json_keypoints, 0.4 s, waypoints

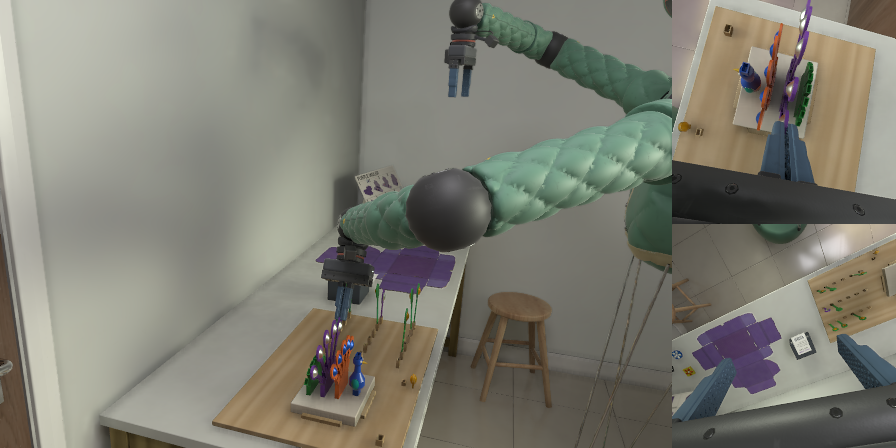R 633 -107 663, 0 0 -100, 0 100 0, 110. L 707 404 177, -9 45 -89, 98 19 0, 2. Camera 198 1366 688, 46 -84 -26, -87 -49 3
{"right": {"points": [633.1, -107.2, 783.4, 632.8, -172.4, 663.5, 632.9, -42.4, 663.2]}, "left": {"points": [717.7, 350.4, 283.4, 717.8, 406.1, 176.6, 696.2, 401.8, 176.6]}}

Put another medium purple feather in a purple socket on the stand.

{"right": {"points": [633.2, -107.7, 783.5, 633.0, -172.8, 663.6, 633.1, -42.8, 663.5]}, "left": {"points": [717.6, 352.7, 281.6, 725.1, 409.5, 174.4, 686.9, 401.9, 174.7]}}
